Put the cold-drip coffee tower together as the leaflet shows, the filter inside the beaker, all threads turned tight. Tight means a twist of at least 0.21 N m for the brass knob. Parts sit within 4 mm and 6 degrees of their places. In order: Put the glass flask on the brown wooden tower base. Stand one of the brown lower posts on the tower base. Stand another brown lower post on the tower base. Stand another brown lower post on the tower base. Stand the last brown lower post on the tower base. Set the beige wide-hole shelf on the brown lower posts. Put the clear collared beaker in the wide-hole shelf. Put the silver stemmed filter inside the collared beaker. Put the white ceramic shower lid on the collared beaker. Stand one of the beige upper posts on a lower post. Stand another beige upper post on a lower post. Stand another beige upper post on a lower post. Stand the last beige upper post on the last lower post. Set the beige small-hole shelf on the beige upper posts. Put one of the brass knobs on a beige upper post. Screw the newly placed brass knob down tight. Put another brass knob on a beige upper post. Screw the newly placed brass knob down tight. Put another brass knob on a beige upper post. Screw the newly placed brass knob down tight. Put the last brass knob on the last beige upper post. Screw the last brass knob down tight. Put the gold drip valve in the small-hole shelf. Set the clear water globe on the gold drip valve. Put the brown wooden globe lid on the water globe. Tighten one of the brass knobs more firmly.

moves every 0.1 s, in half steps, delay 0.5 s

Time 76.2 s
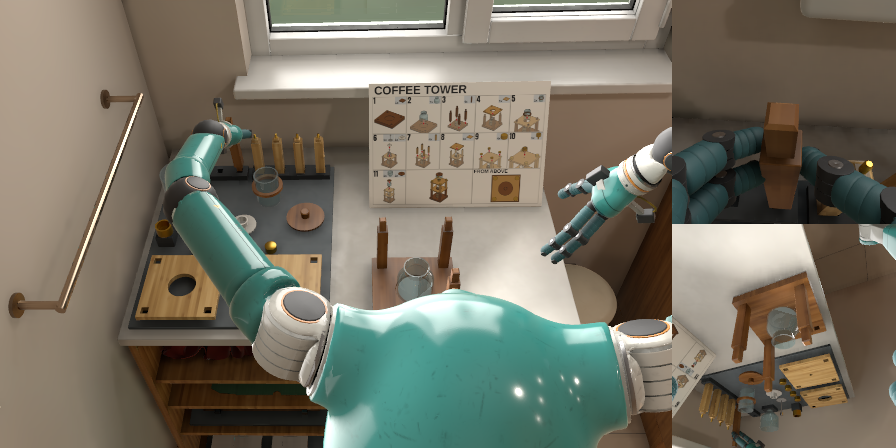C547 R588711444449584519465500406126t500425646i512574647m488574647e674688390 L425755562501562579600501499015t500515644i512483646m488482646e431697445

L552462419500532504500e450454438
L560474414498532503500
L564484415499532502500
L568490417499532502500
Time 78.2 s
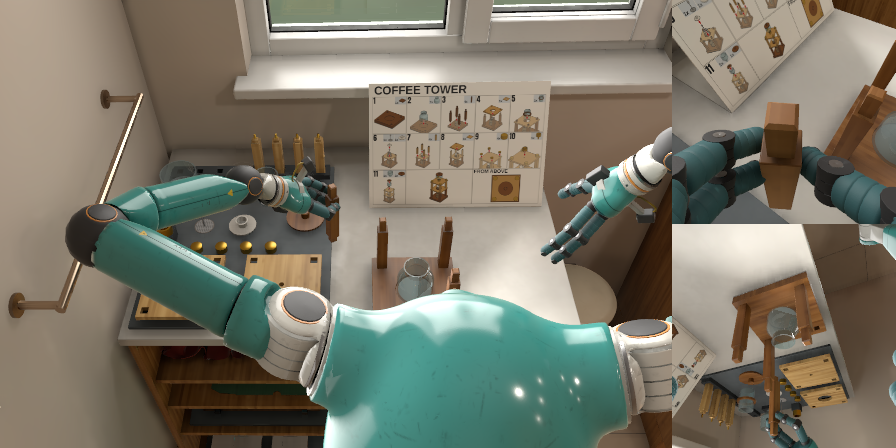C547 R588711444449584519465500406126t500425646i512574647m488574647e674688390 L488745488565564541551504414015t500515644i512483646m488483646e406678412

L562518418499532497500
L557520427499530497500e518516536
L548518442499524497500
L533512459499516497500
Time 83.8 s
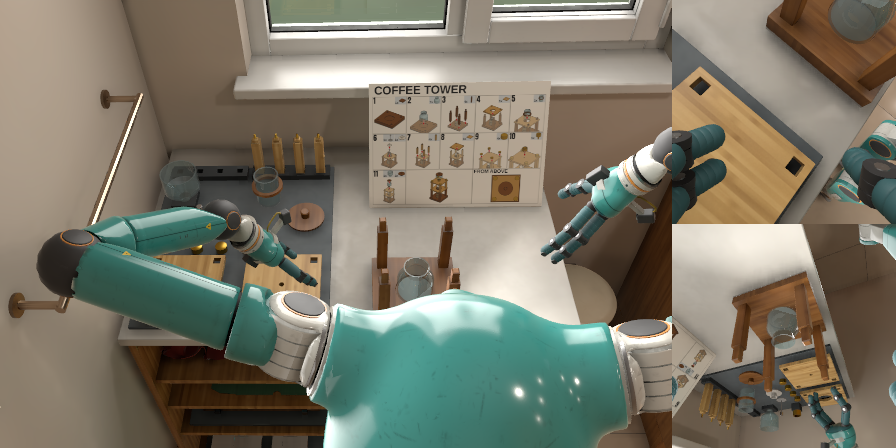C547 R588711444449584519465500406126t500425646i512574647m488574647e674688390 L468761460549585518560482422071t500545646i512456646m488457646e402675396

L427506513484470516500
L426508515485468517500
L426510515485468517500
L428512516485470517500
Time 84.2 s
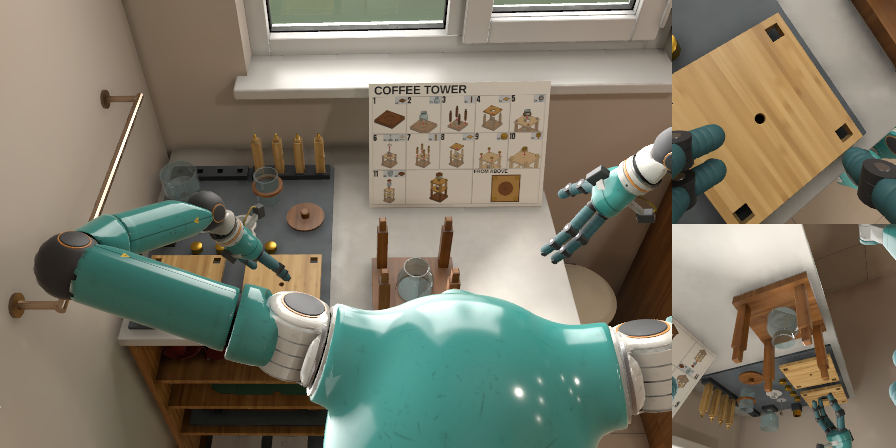C547 R588711444449584519465500406126t500425646i512574647m488574647e674688390 L453763463535592518578482440071t500545646i512456646m488457646e402674394

L430512517486470515500
L445510514487472513500
L458510512490476513500
L472510509491480511500e506504522
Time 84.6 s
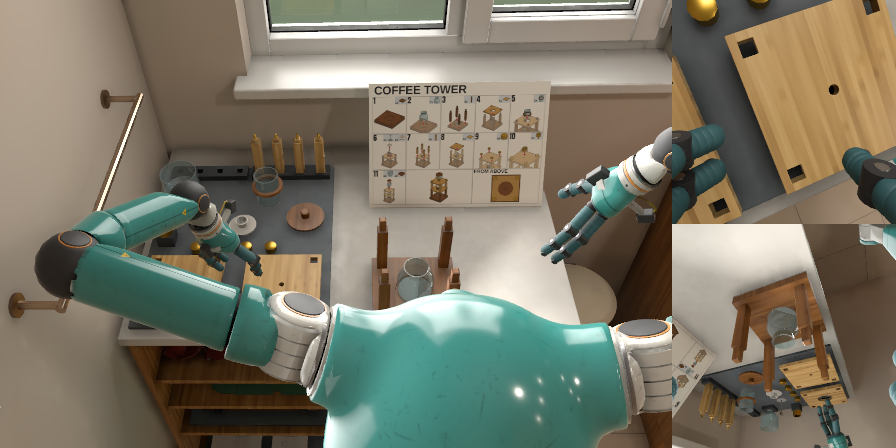C547 R588711444449584519465500406126t500425646i512574647m488574647e674688390 L436764466520597513591486462071t500545646i512456646m488457646e402674395

L478508506492482509500
L487506506495484509500
L492506502496486507500
L496504500497492505500
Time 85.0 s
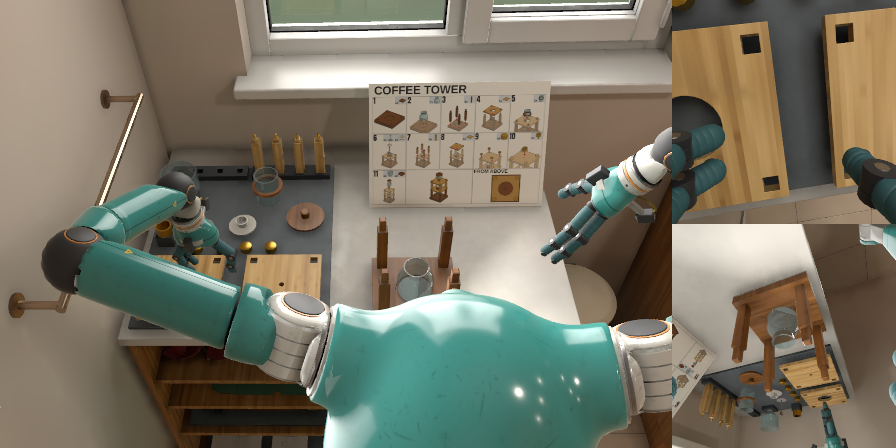C547 R588711444449584519465500406126t500425646i512574647m488574647e674688390 L422767468508600506598493484071t500545646i512456646m488457646e402677399

hold
hold
hold
L502524501498502499500
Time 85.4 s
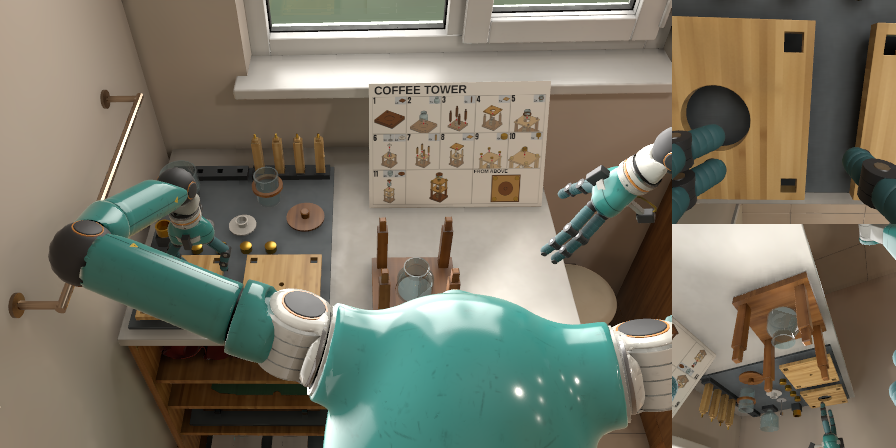C547 R588711444449584519465500406126t500425646i512574647m488574647e674688391 L418768469501600501600499497071t500545646i512456646m488457646e403678403

L502548504
L501560503500502500500
L501558503
L500550500
L502542501
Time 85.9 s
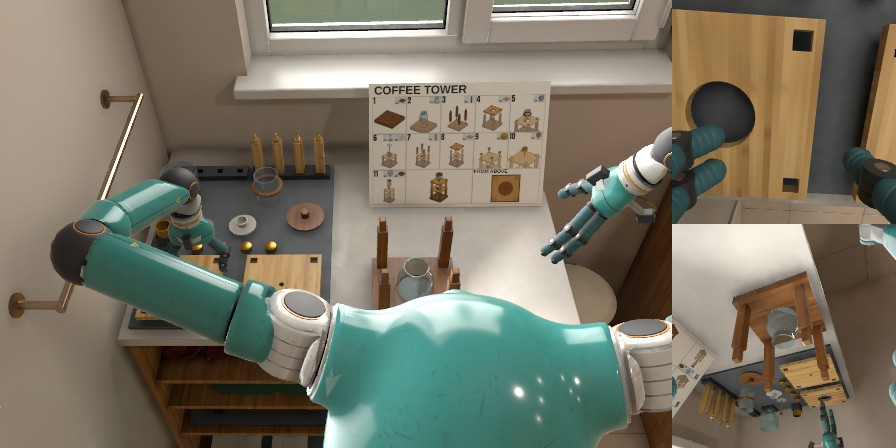C547 R588711444449584519465500406126t500425646i512574647m488574647e674688391 L418769469499600500600501500071t500545646i512456646m488457646e403678404

L500524500
hold
hold
L500500500t500496500i500504500m500504500
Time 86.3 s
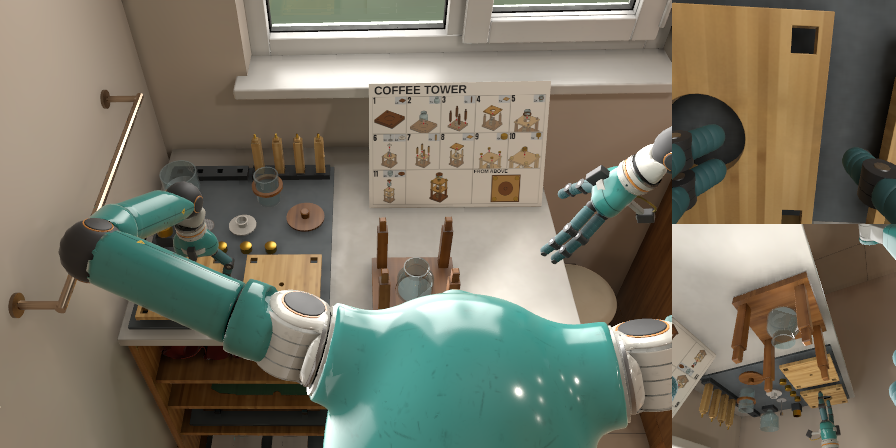C547 R588711444449584519465500406126t500425646i512574647m488574647e674688391 L418780470500600499600500498071t500545646i512456646m488457646e404683408

Lt500495500i500505500m500505500
Li500505500m500505500
Lt500495500i500505500m500505500
Lt500495500i500505500m500505500
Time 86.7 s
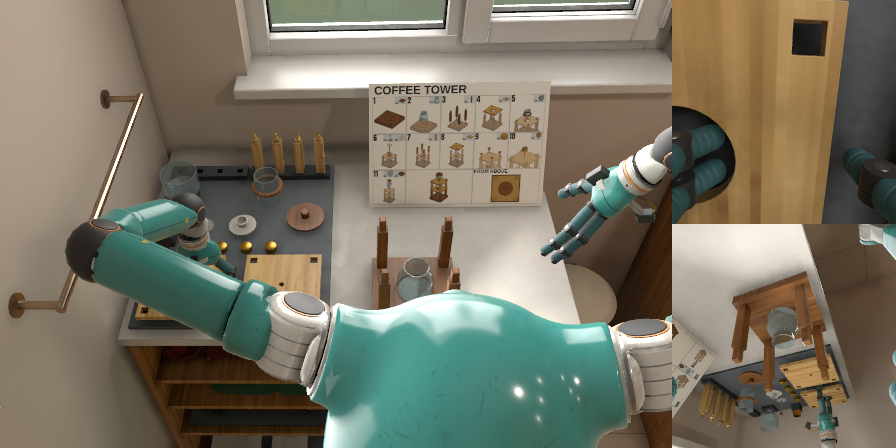C547 R588711444449584519465500406126t500425646i512574647m488574647e674688391 L418786470500600500600500498071t500545646i512456646m488457646e404685410

Lt500495500i500505500m500505500
Lt500495500i500505500m500501500
Lt500495500i500505500m500499500
Lt500499500i500501500m500501500
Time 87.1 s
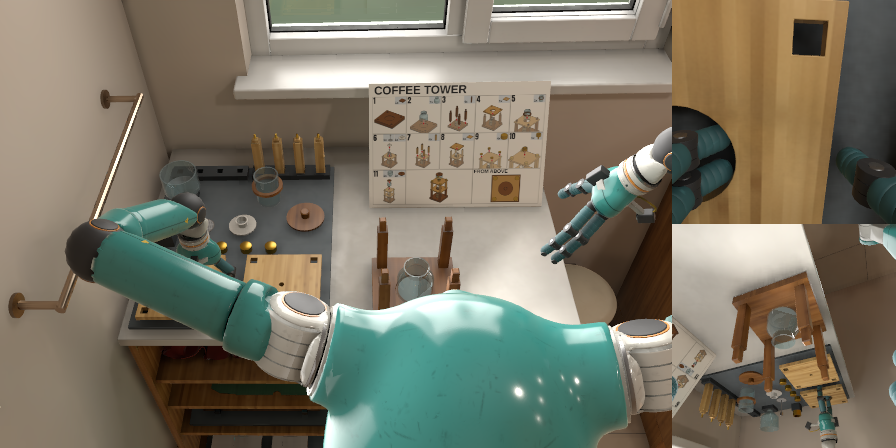C547 R588711444449584519465500406126t500425646i512574647m488574647e674688391 L418786470499600500600501498062t500540646i512461646m488461646e404685410

Lt500487497i500510499m500511499
Lt500474492i500520496m500521496
Lt500465486i500527492m500527493
hold
Lt500465486i500529491m500527492
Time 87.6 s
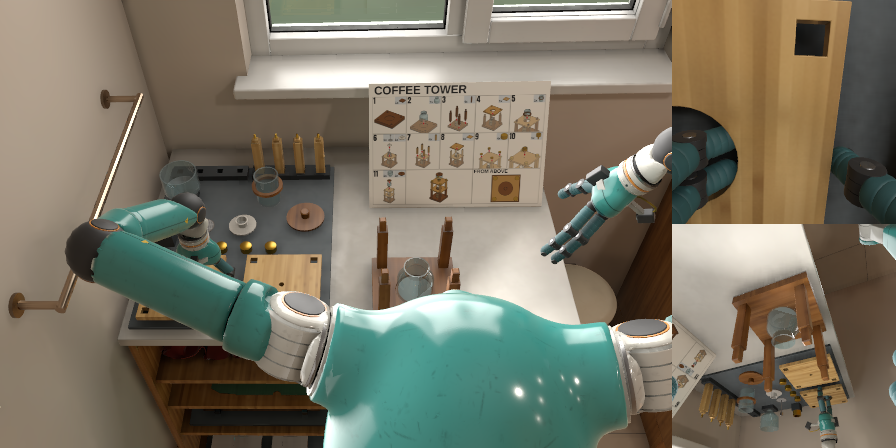C547 R588711444449584519465500406126t500425646i512574647m488574647e674688391 L418786470499600500600500498053t500535646i512466647m488464646e404685410

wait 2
L500480500
L503460499
L520452502499500497500
L542452504498502496500
L561454506495502497500
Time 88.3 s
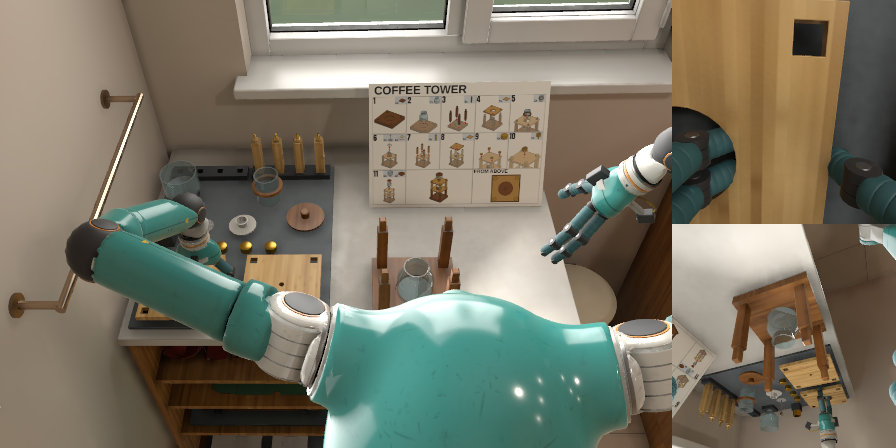C547 R588711444449584519465500406126t500425646i512574647m488574647e674688391 L418786470499600500600501498048t500532645i512467647m488467646e404685410

L578458506
L592462505497500498500e513494526
L597460504e517492533
L598460502498500499500
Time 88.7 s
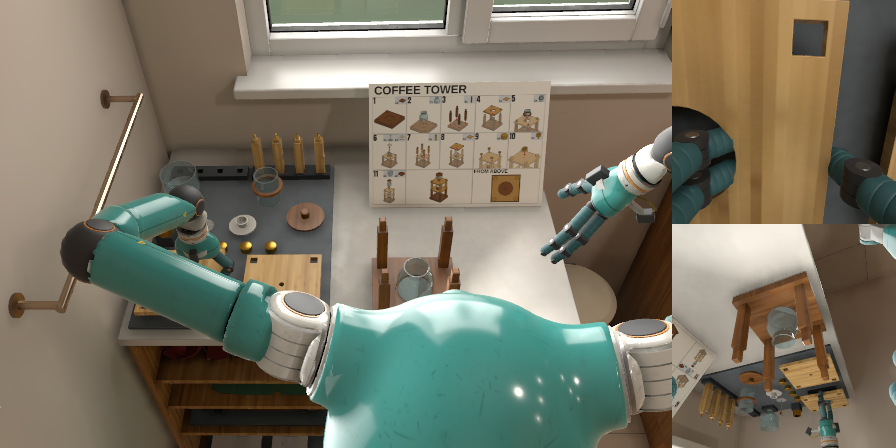C547 R588711444449584519465500406126t500425646i512574647m488574647e674688391 L420779470500600499600500498048t500532645i512467647m488467646e404683408

L597462501
L597458501498500499500
L598458500
L597458497
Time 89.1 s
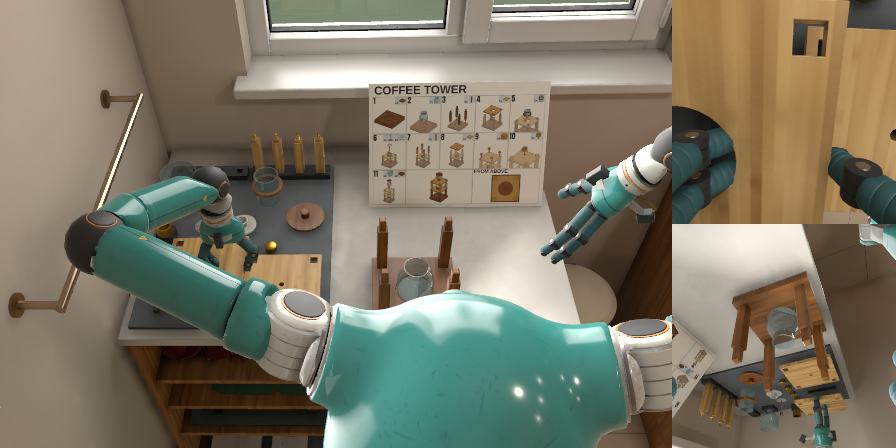C547 R588711444449584519465500406126t500425646i512574647m488574647e674688391 L436770472503600497600497497048t500532645i512467647m488467646e406681412

L595458496e539490548
L596456494e546488552
L596458494e548488552
L597462492e555490553
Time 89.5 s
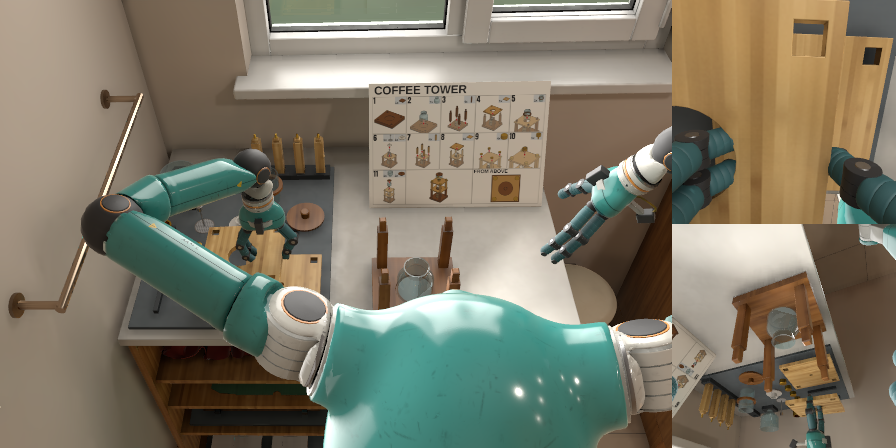C547 R588711444449584519465500406126t500425646i512574647m488574647e674688391 L457762472504600496600496498048t500532645i512467647m488467646e410680420

L598460491e560486552
L599468489502500501500
L602474488
L604476489503500502500
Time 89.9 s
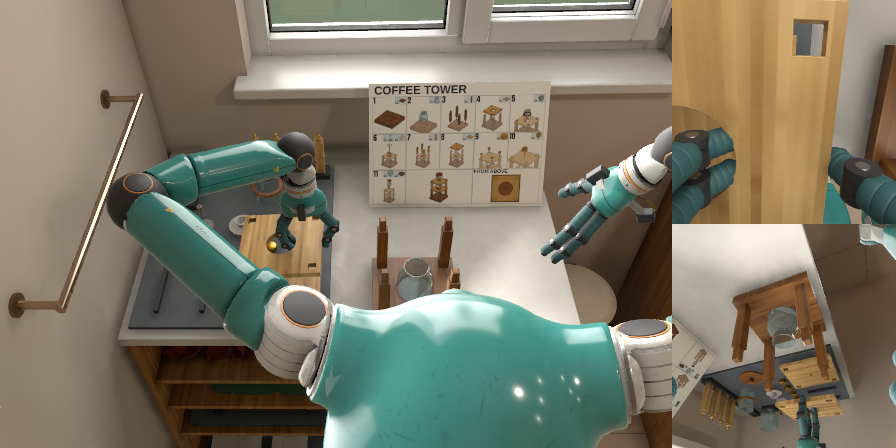C547 R588711444449584519465500406126t500425646i512574647m488574647e674688390 L479752472504600496600496498048t500532645i512467647m488467646e418679431

L602486488502500504500
L604494489502500504500
L605498487502500504500e600492536
L600504487503500502500e599492526
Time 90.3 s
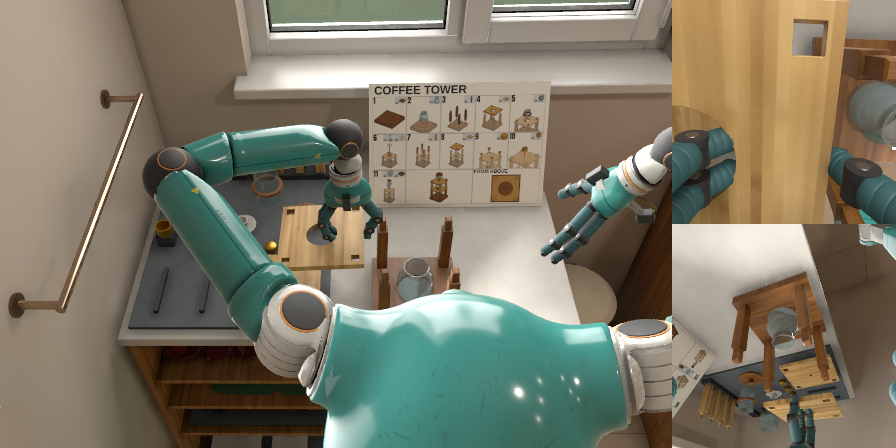C547 R588711444449584519465500406126t500425646i512574647m488574647e674688391 L500745470503600496600496498048t500532645i512467647m488467646e431677442

L593508488503500502500
L573508490503500502500
L549508492503500502500
L525504496
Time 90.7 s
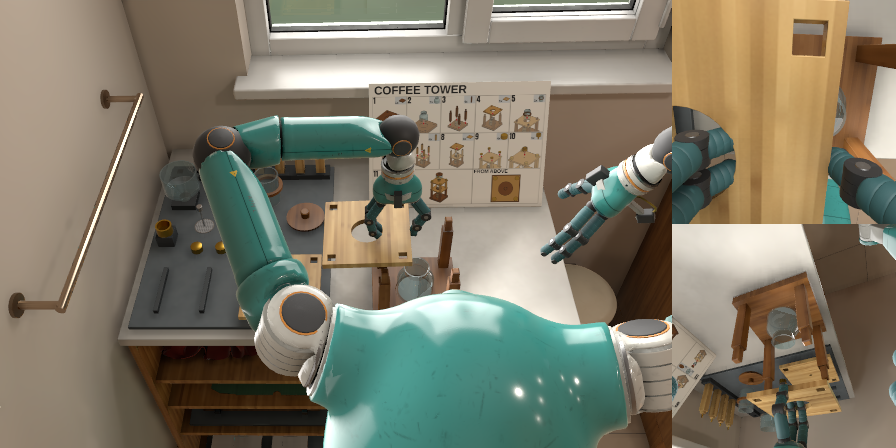C547 R588711444449584519465500406126t500425646i512574647m488574647e674688391 L523741469501600498600498498048t500532645i512467647m488467646e450676453

hold
hold
hold
L499510502499500502500
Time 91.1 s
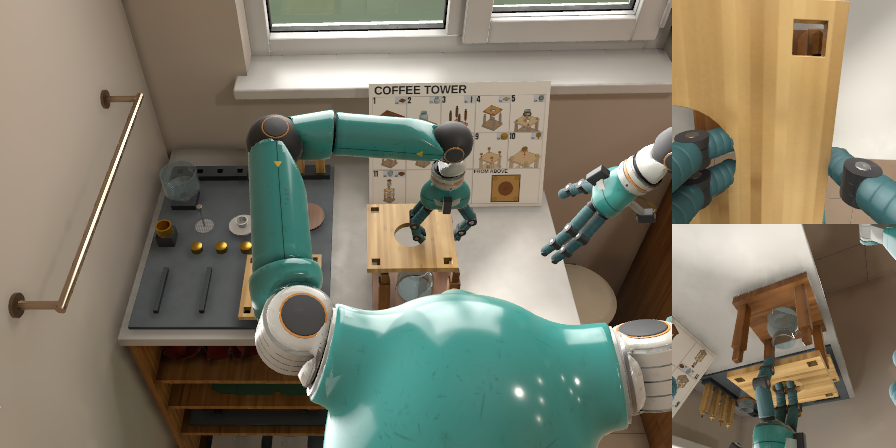C547 R589711444449584519465500406126t500425646i512574647m488574647e674688390 L543743466499600500600501498048t500532645i512467647m488467646e470675458

L498520503498500503500t500467488m500528492
L499522502498500503500
L500516500
L500510500
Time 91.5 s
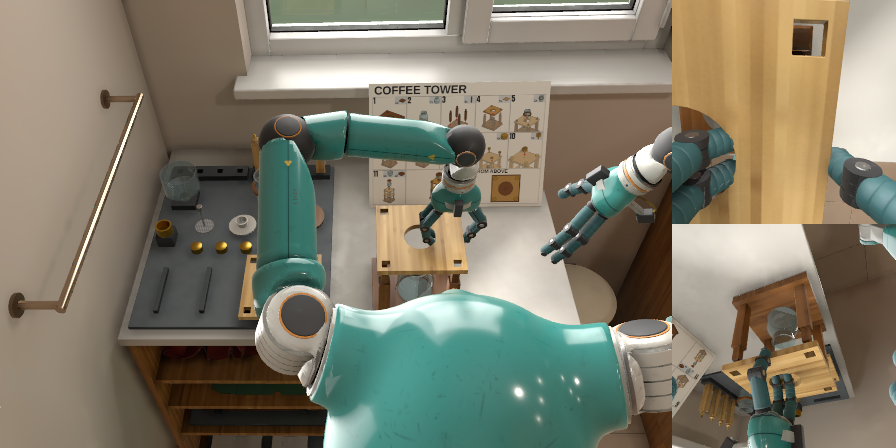C547 R588711444449584519465500406126t500425646i512574647m488574647e674688390 L546744466499600501600501498048t500532645i512467647m488467646e473675458

hold
hold
hold
L500506500
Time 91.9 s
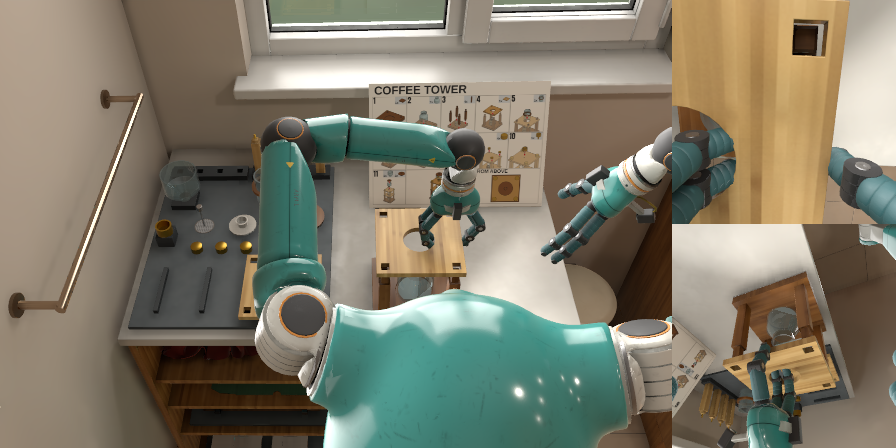C547 R588711444449584519465500406126t500425646i512574647m488574647e674688390 L546747466498600500600502498048t500532645i512467647m488467646e474677459

L500514500
L498520499
L500518500
L501518498
L500518500
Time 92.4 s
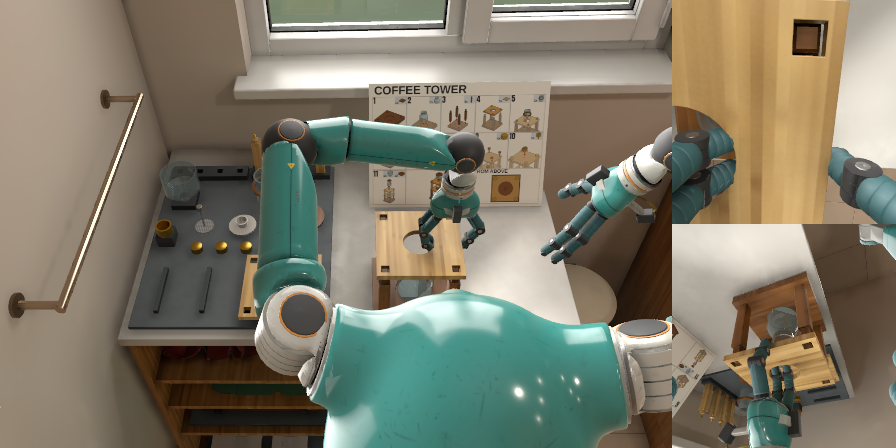C547 R588711444449584519465500406126t500425646i512574647m488574647e674688390 L546749466498600500600502498048t500532645i512467647m488467646e474678459

hold
L500502500
hold
hold
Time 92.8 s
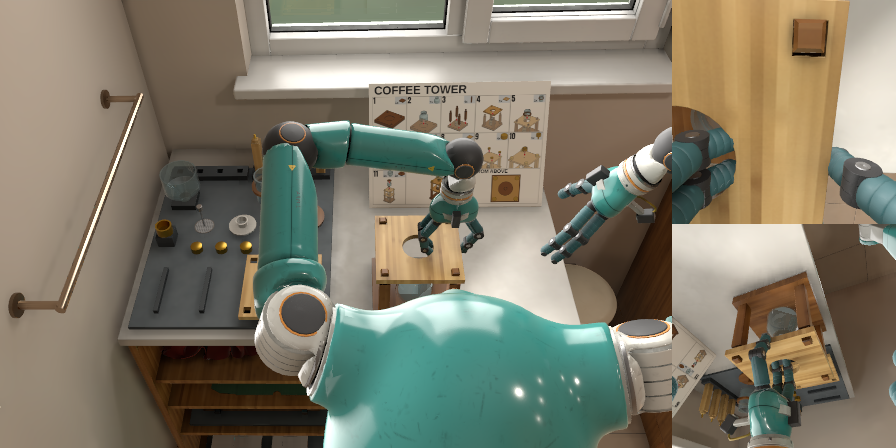C547 R588711444449584519465500406126t500425646i512574647m488574647e674688390 L546752466498600500600502498048t500532645i512467647m488467646e474680459

Lt500482496i500515497m500515497
L500500500t500501500i500501500m500501500
Lt500501500i500499500m500499500
Lt500502500i500497500m500498500
Lt500503500i500496500m500497500
Lt500508500i500492500m500492500
Lt500509500i500492500m500491500
Lt500506500i500495500m500495500
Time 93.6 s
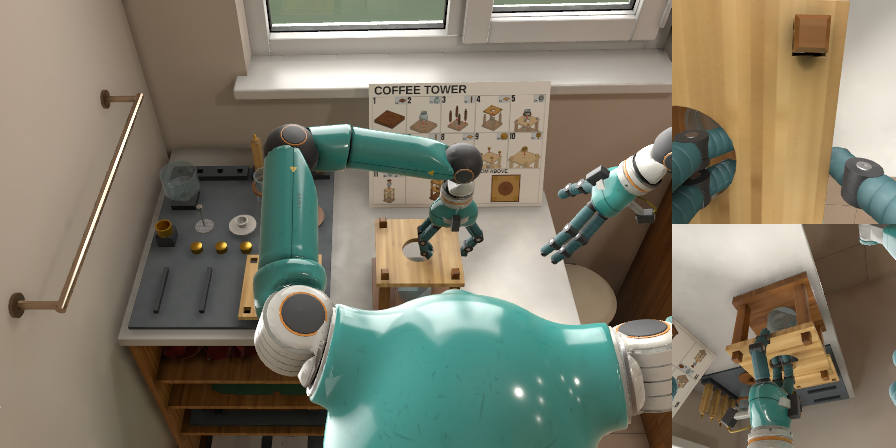C547 R588711444449584519465500406126t500425646i512574647m488574647e674688390 L546755466498600500600502498050t500534645i512466647m488466647e474682460

L500496500i500499500m500499500
L500478500
L497460501
L484456511503498499500
L468460523506498501500t500505500i500496500m500496500
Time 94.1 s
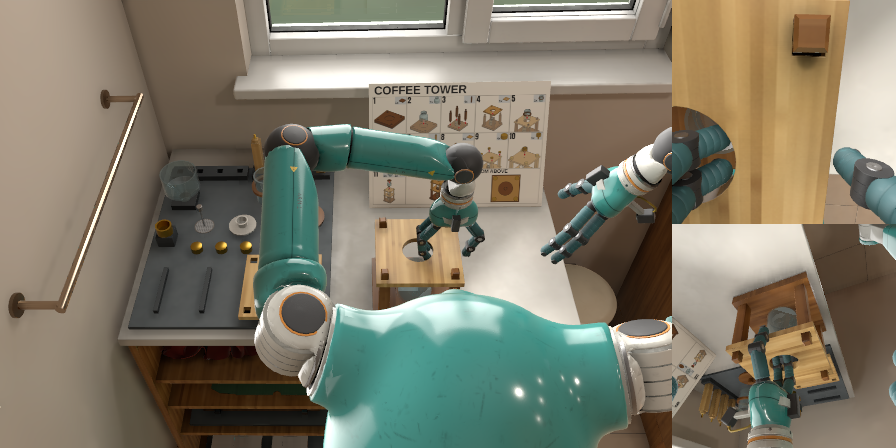C547 R588711444449584519465500406126t500425646i512574647m488574647e674688390 L546755466497600500600503498065t500541645i512459647m488459647e474682460

L450468538506500501500i500495500
L436476550506500501500m500496500
L423484559507500500500
L418488565509500501500e434490482
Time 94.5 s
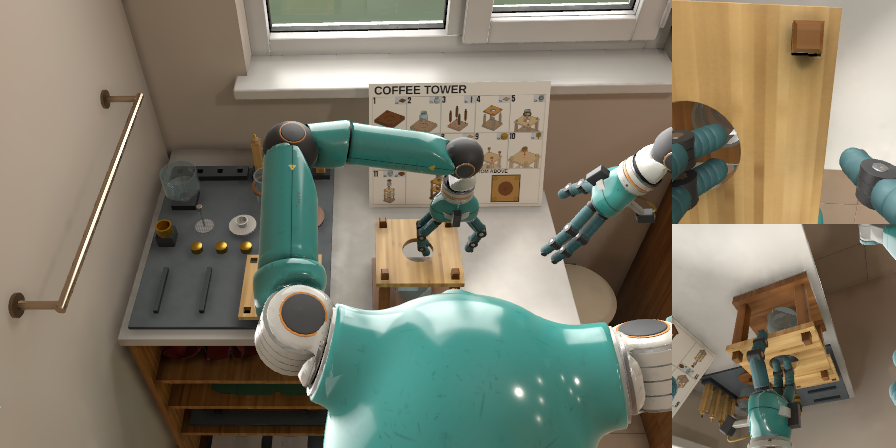C547 R588711444449584519465500406126t500425646i512574647m488574647e674688390 L546750466498600500600502498068t500543645i512458647m488457647e474679459

L415494566508500502500e438494482
L417500567506500501500e443500483
L415508566507500500500
L415508566507500500500
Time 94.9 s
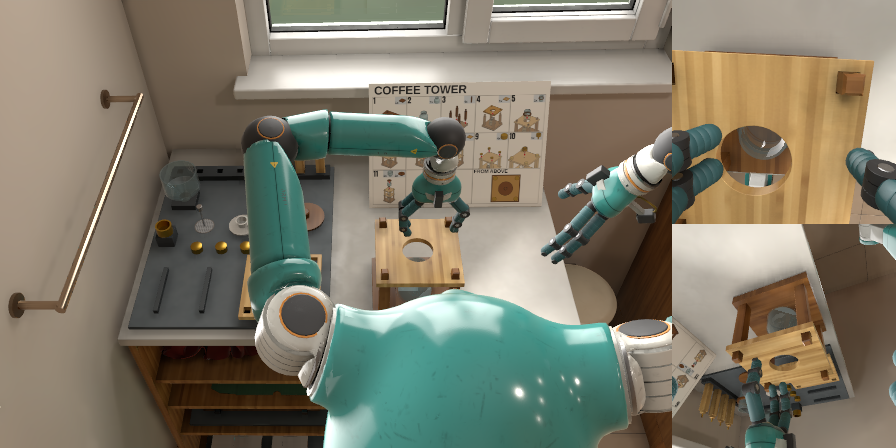C547 R588711444449584519465500406126t500425646i512574647m488574647e674688390 L535743474497600505600503499076t500547645i512454647m488454647e464675457

L415514566507500500500
L416520564509500501500
L415522561509500501500
L413522560507500500500
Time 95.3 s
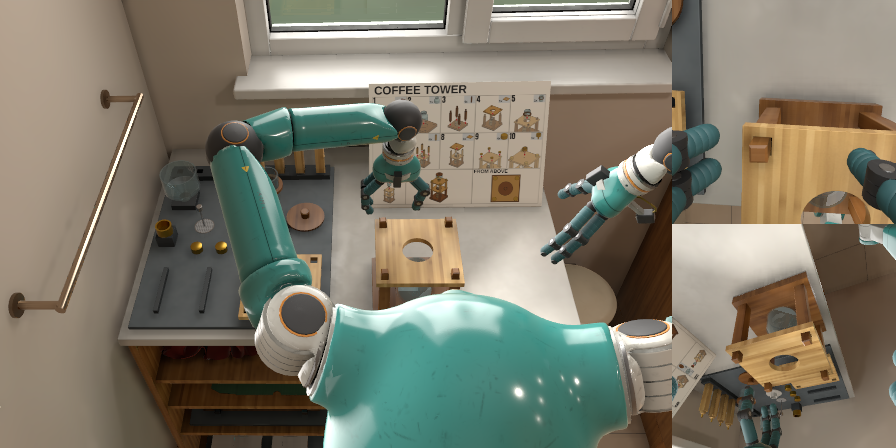C547 R588711444449584519465500406126t500425646i512574647m488574647e674688391 L517742488497599510600504499077t500548645i512453647m488453647e451675453

L412522562508498498500
L413522558510498499500
L413520558510500499500
L411518557510500499500e481512489
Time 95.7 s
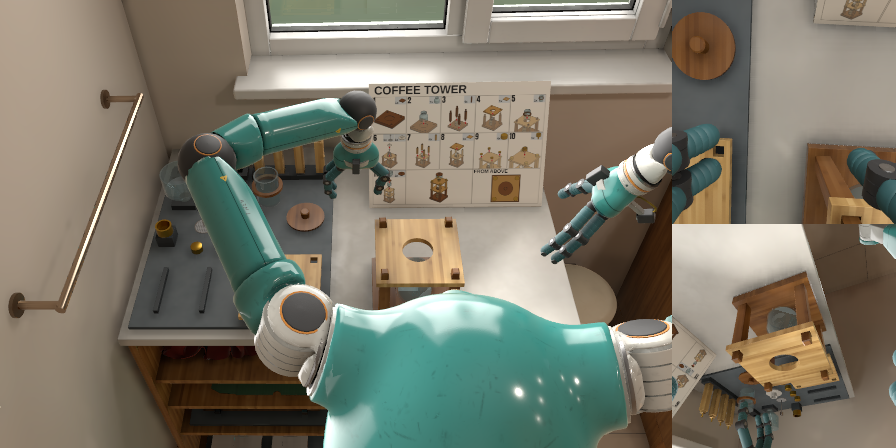C547 R588711444449584519465500406126t500425646i512574647m488574647e674688391 L497745502497599516600503499077t500548645i512453647m488453647e440678449

L410518558510500499500e486512492
L410516558510500499500
L418518552508500498500
L431518546508500498500
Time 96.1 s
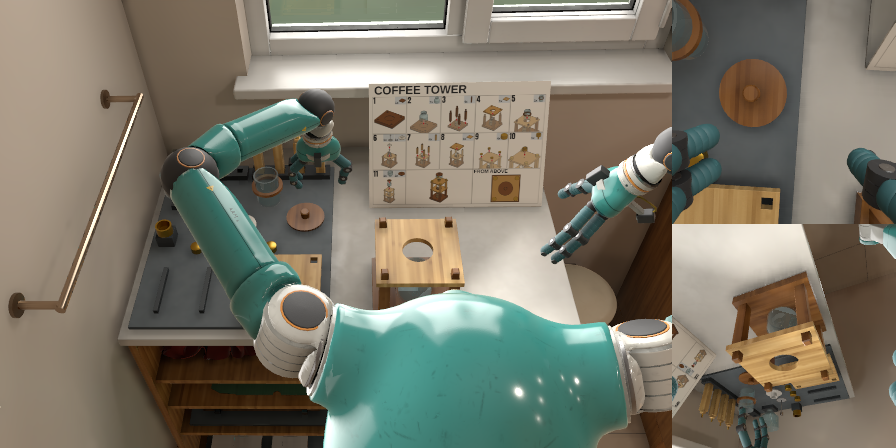C547 R588711444449584519465500406126t500425646i512574647m488574647e674688391 L478750515497598521600503500077t500548645i512453647m488453647e433682445

L448522537510500499500
L466522526508500498500
L482514515505500499500
hold
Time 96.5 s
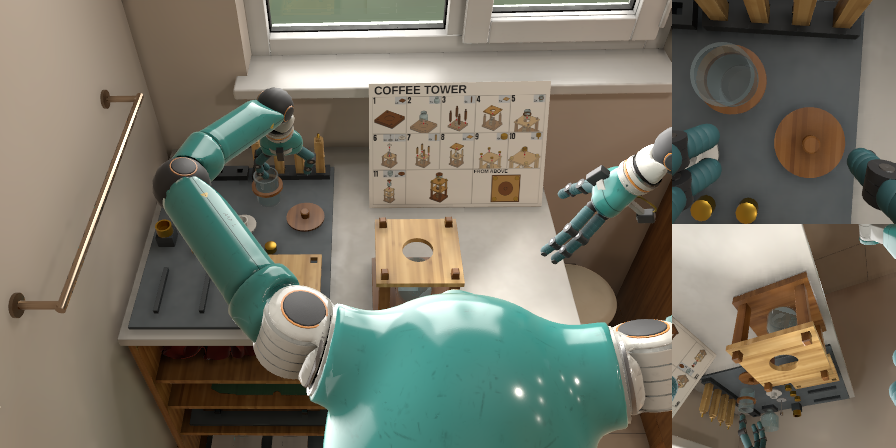C547 R588711444449584519465500406126t500425646i512574647m488574647e674688391 L458753527498596527600502500077t500548645i512453647m488453647e430685444

hold
hold
L501520505
L501542510t500497501i500503500m500503500
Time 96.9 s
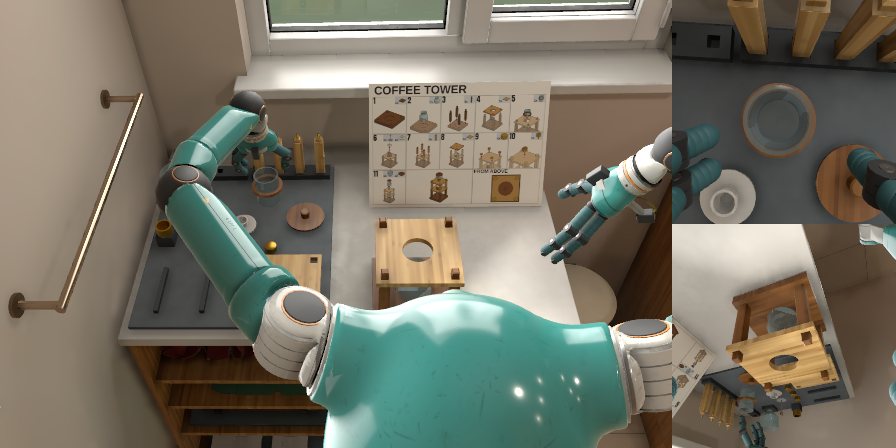C547 R588711444449584519465500406126t500425646i512574647m488574647e674688391 L446758535500594533600500500077t500548645i512453647m488453647e430690444

L502552513t500494500i500504500m500504500
L501548514t500498500i500503500m500502500
L501544514t500494500i500505500m500505500
L502536513t500501500i500500499m500500499
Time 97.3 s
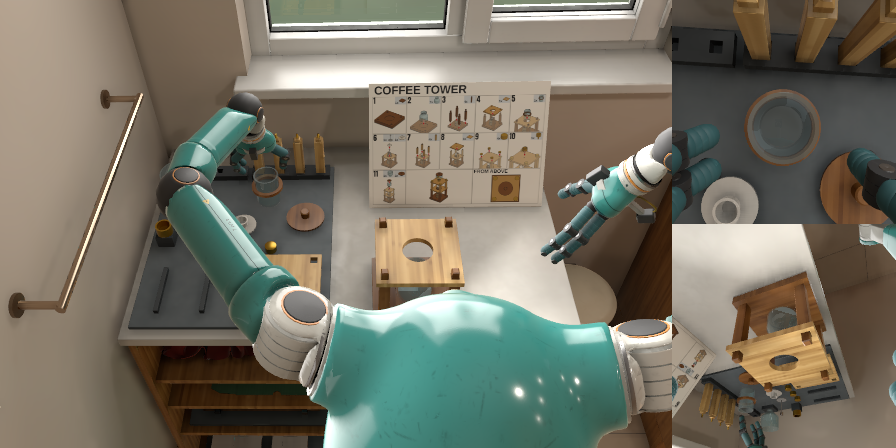C547 R588711444449584519465500406126t500425646i512574647m488574647e674688391 L445758536500594534600500500077t500548645i512453647m488453647e430691444

L500520507i500499500m500499500
Lt500503500i500498500m500498500
L500500500
Lt500496500i500504500m500505500
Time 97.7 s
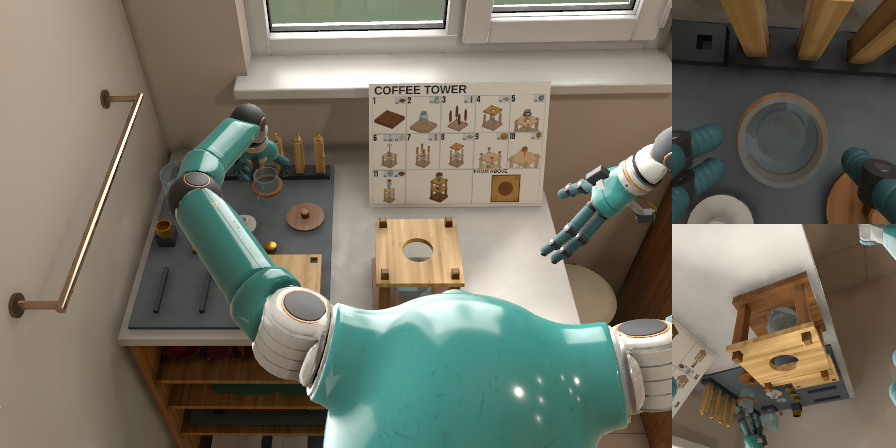C547 R588711444449584519465500406126t500425646i512574647m488574647e674688391 L445768539500594534600500499071t500544645i512456647m488456647e433697447

Lt500495500i500505500
Lt500495500i500505500m500505500
Lt500495500i500505500m500505500
Lt500495500i500505500m500505500
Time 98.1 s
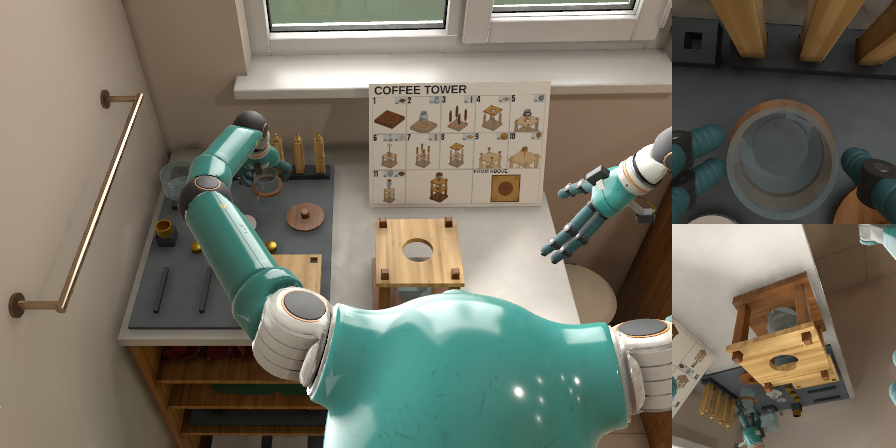C547 R588711444449584519465500406126t500425646i512574647m488574647e674688391 L446773540500594534600500499071t500544646i512456647m488456647e436700449

Lt500495500i500505500m500505500
Lt500495500i500505500m500505500
Lt500501500i500505500m500501500
Lt500492498i500506499m500506499
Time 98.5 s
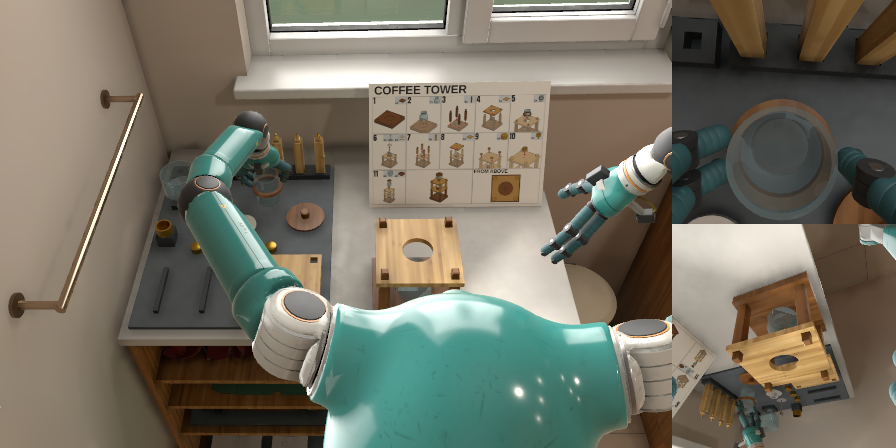C547 R588711444449584519465500406126t500425646i512574647m488574647e674688391 L446773540500594534600500499062t500540646i512461647m488461647e436700449

Lt500483496i500511498m500512498
Lt500476493i500516496m500517496
Lt500477494i500516496
Lt500477494i500518496m500518496
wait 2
L500480500
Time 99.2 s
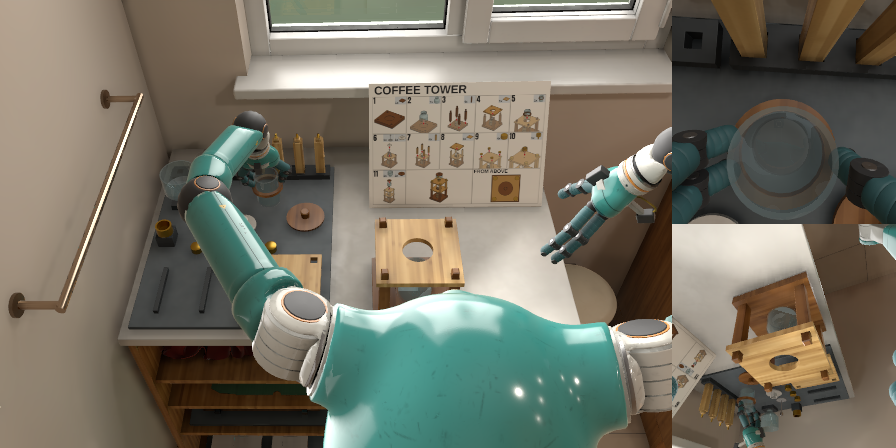C547 R588711444449584519465500406126t500425646i512574647m488574647e674688391 L446773540500594534600500499052t500535645i512466647m488466646e436700449

L501460498
L512446491500498500500
L529446478497496501500
L548446466497496501500
L561450455497496501500
L570452448497496501500
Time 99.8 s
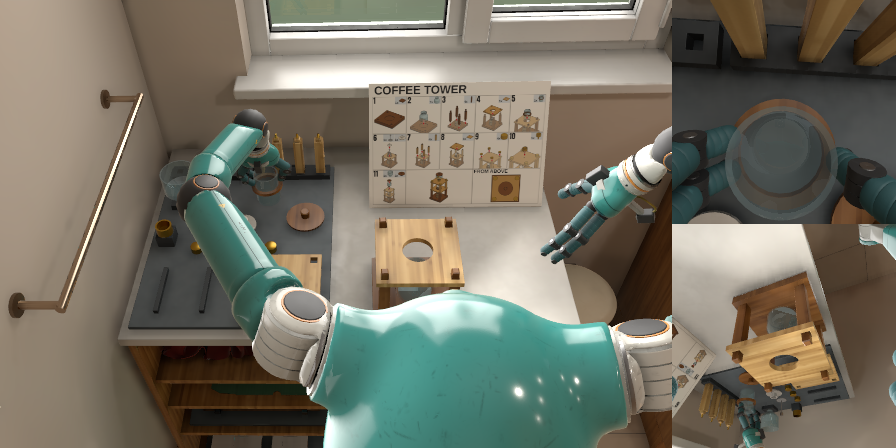C547 R588711444449584519465500406126t500425646i512574647m488574647e674688391 L446770540500594534600500499051t500534645i512466647m488466646e436699449

L574452446e493458489
L574452441497498498500e496458491
L572452440497496498500
L573452439497496501500
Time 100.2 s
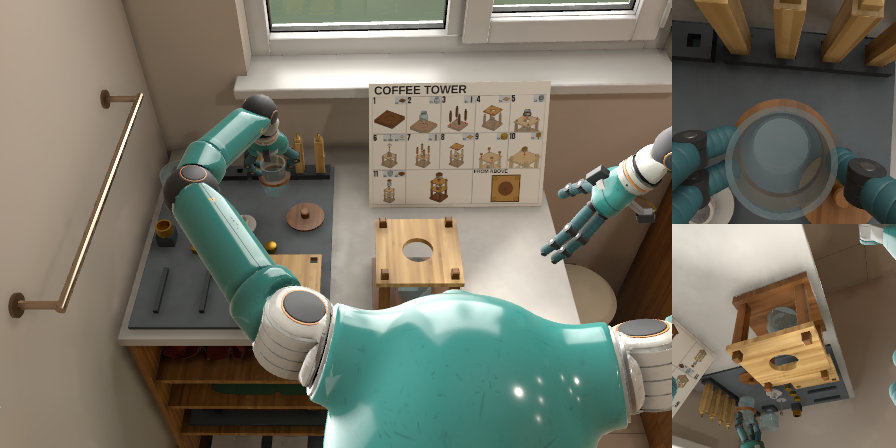C547 R588711444449584519465500406126t500425646i512574647m488574647e674688391 L454759535499594533600500502051t500534645i512466647m488466646e432691446

L573448439499496502500
L570450439
L570450437498498499500
L569452434498496499500
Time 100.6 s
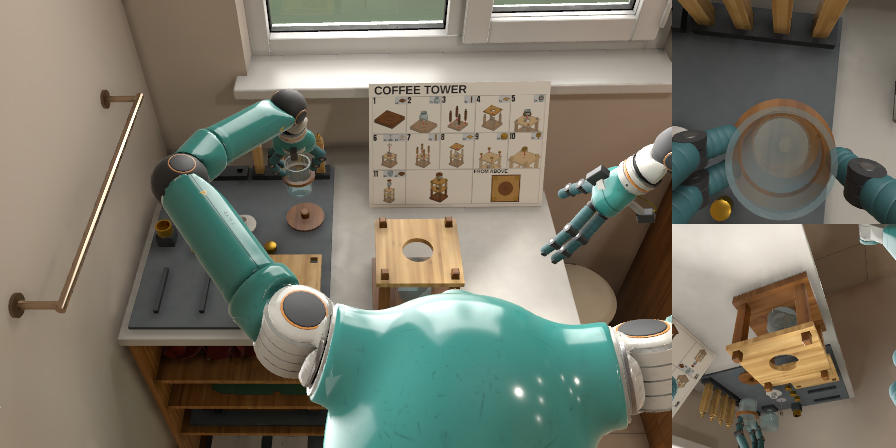C547 R588711444449584519465500406126t500425646i512574647m488574647e674688390 L470749523498595532600500505051t500534645i512466647m488466646e430682443

L570454432500496500500
L568460431500496500500
L569466429500496500500e534468509
L570474428500496500500
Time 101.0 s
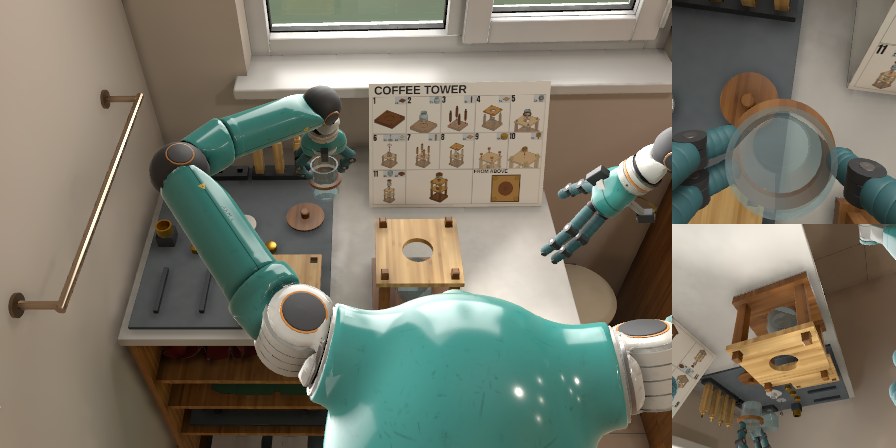C547 R588711444449584519465500406126t500425646i512574647m488574647e674688391 L486738510497595532600501507051t500534645i512466647m488466646e431676443

L574482425500496500500
L574498425500496500500
L573506427502496501500
L570516428502496501500
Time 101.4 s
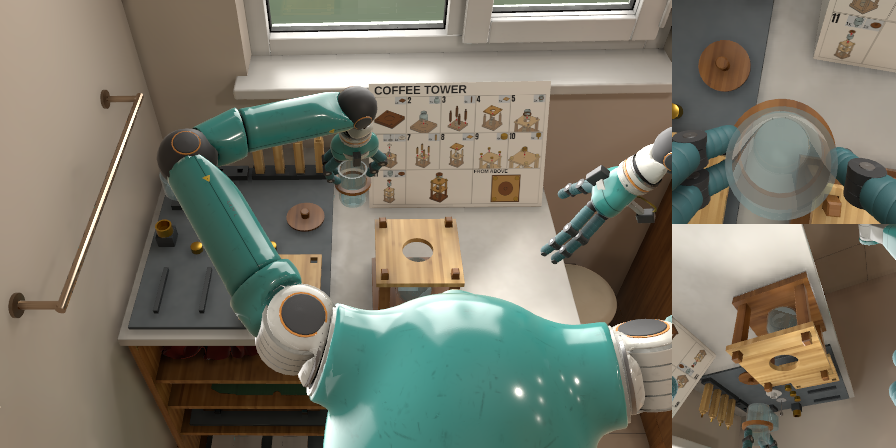C547 R588711444449584519465500406126t500425646i512574647m488574647e674688391 L501729495496595532599500511051t500534645i512466647m488466646e436670444

L566524435503498499500
L550526451503498499500e555496516
L534522466
L516512484
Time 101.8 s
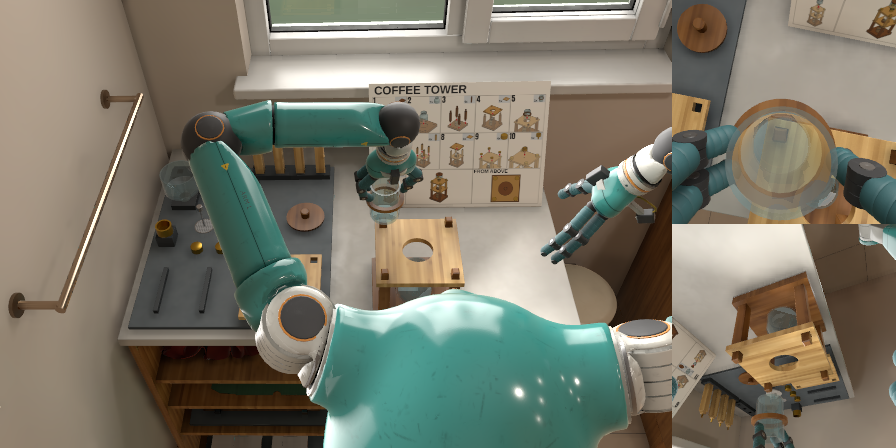C547 R588711444449584519465500406126t500425646i512574647m488574647e674688390 L517726480495594533599501514051t500534645i512466647m488466646e445665447

hold
hold
hold
L500510500497500498500
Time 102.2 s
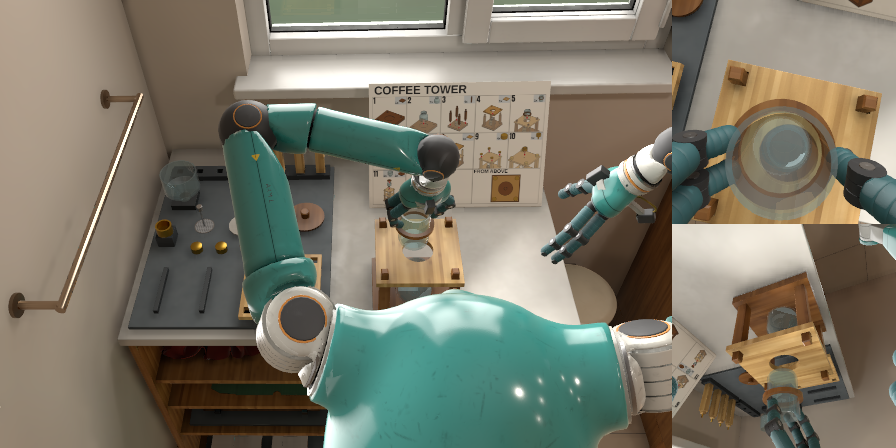C547 R589711444449584519465500406126t500425646i512574647m488574647e674688390 L530731467494594535599501516051t500534645i512466647m488466646e459664452

L499522502495498497500
L497524501
L498518499499500497500
L501508498
